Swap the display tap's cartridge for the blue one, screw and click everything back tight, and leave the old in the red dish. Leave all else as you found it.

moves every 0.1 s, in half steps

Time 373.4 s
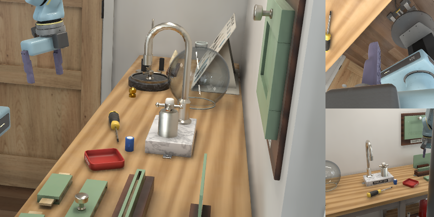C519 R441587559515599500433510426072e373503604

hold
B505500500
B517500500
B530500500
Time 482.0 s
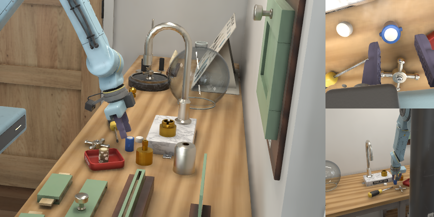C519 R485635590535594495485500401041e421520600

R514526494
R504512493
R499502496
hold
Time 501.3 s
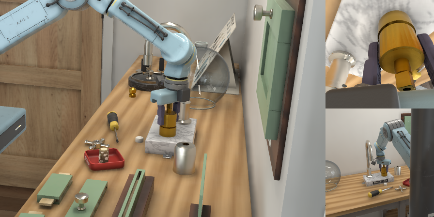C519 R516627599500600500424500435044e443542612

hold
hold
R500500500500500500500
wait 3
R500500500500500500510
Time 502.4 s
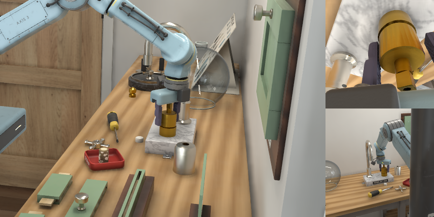C519 R516627599500600500423500436053e443542612

R494502507500458500500
R490502514500416500500
R484500512500398500500
R479500508502394501500
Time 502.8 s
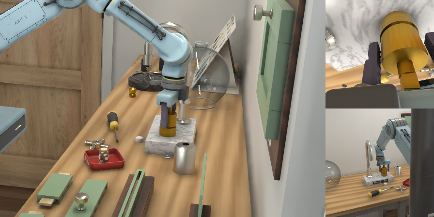C519 R513628601500600500475500403053e441540609

R477500501500392500500
R476500497500390500500
R479500494500390500500
R481498488500390500500
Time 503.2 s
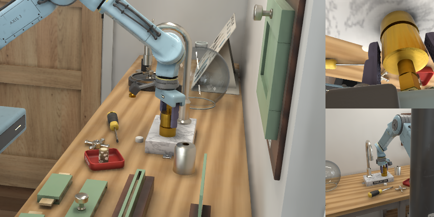C519 R509628601500600500556500417053e438536601

R484500485500390500500
R485500481502392501500
R490500476502394501500
R497500476501396498500
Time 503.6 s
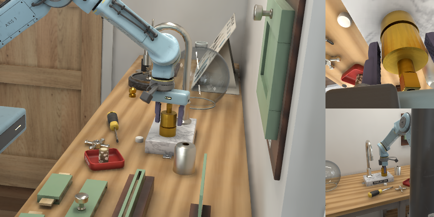C519 R506628596500600500599500485053e436536591

R501500477501396498500
R504500478500396500500
R510500480500398500500
R515500486500398500500e505532447
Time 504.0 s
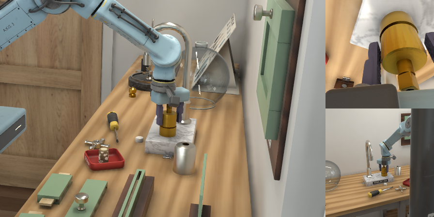C519 R507628592500600500581500559053e435538583

R516500490500418500483e507536443
R509500492500460500500e503522468
R502500499500490500500
hold
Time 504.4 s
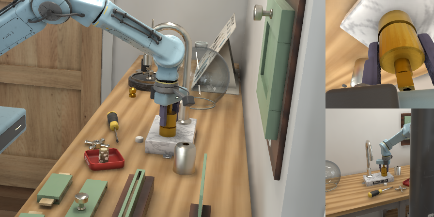C519 R509628591500600500561500579044e436543575

hold
hold
R497500503502520501500e500490515
R491502510502558501500e499474546
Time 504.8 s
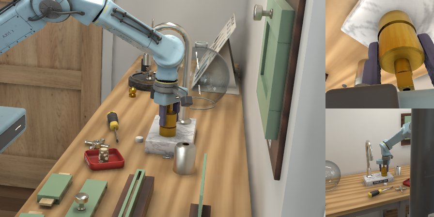C519 R509628591500600500570500571044e436542577

R489502516500590500500e498470554
R490500520500602500500e499478546
R494502521500604500500
R497502522500606500500
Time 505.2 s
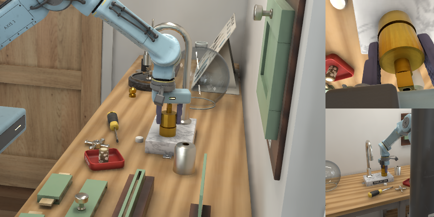C519 R507628595500600500600500503044e436537587

R502502521500604500500
R506502521500608500500
R511502520500610500500
R516502517500610500500
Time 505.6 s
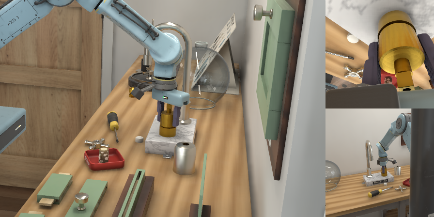C519 R508628599500600500570500428044e437536596

R519502514500608500500
R520502510500610500500
R521502506500610500500
R523502501499610502500
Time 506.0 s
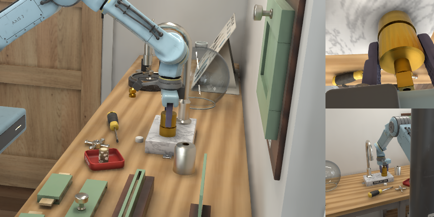C519 R512628601500600500494500400044e439538605

R522502496499610502500
R519502491500608500500
R516502488500602500500
R511502493500564500500
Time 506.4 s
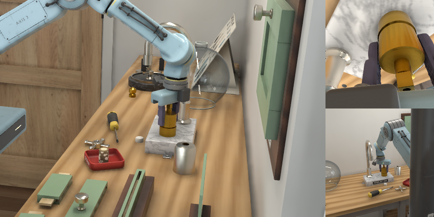C519 R516628599500600500427500432044e442542611

R503502497502524501500
hold
hold
R500502500500500500510
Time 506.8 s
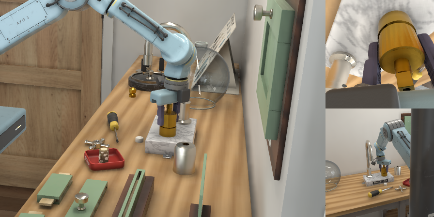C519 R516628599500600500424500436045e443542612

R500502500500500500509
hold
hold
R497500503502474501500
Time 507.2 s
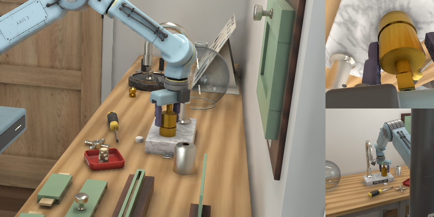C519 R516628599500600500425500434053e443542612

R490500512502430501500
R485500514500400500500
R480500511500392500500
R478498504500390500500
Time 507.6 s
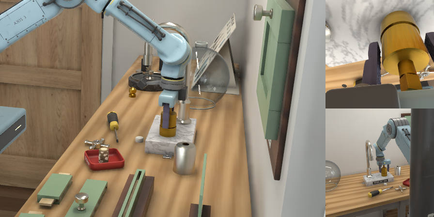C519 R513628602500600500490500401053e441540607

R476498497500390500500
R478500496501390498500
R480500490501390498500
R482500484500390500500
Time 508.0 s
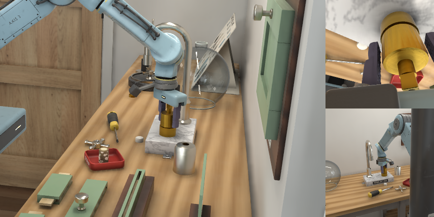C519 R508628600500600500567500426053e437536599

R485500481500390500500
R490498478500392500500
R494498477500394500500
R498500479502396501500
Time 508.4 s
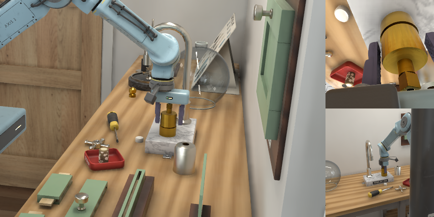C519 R506628595500600500600500499053e435536590

R503502478502398501500
R508502480500402500500
R513500483500400500500e503528449
R516500488500406500483e505540435
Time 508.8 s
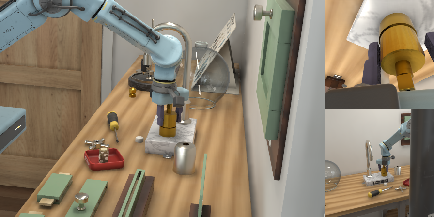C519 R508628592500600500573500568053e436540580

R512500489500442500500e504530453
hold
hold
hold
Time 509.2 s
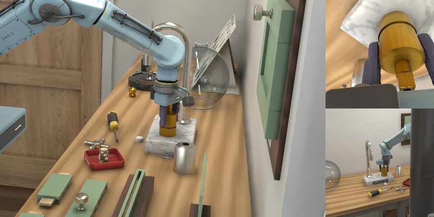C519 R509628591500600500561500579044e436544574

R500500500500500500500
hold
hold
R498500501500508500500
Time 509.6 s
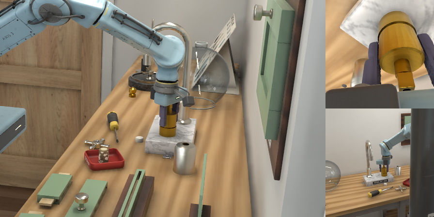C519 R509628591500600500562500579044e436544574

R494500507500544500490e498478535
R488502513500584500500e498460570
R490500518500602500500e498466570
R492500519500604500500e499478552
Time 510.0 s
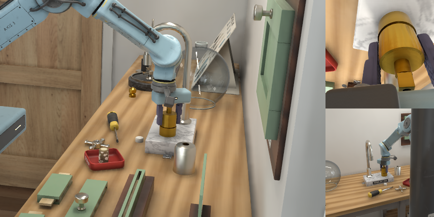C519 R507628593500600500593500538044e436538585

R496500520500604500500
R500500521500604500500
R504502520500606500500
R508502521500610500500
